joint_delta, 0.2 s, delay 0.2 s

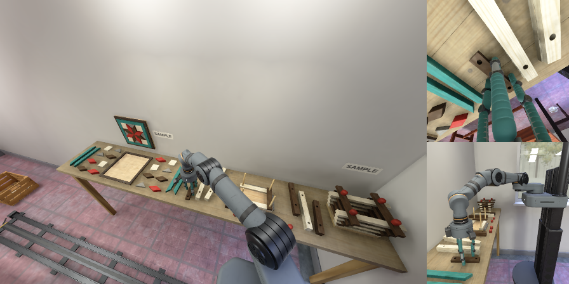R joints -29 -23 81 43 -18 67 31, 498 476 17, -1 -1 -100, 7 -100 1, 57. Torso joints 873. Base. Camera 22 192 868, 74 21 -64, 27 -96 0

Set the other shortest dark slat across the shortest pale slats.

R504493500505500489508448 B500500500
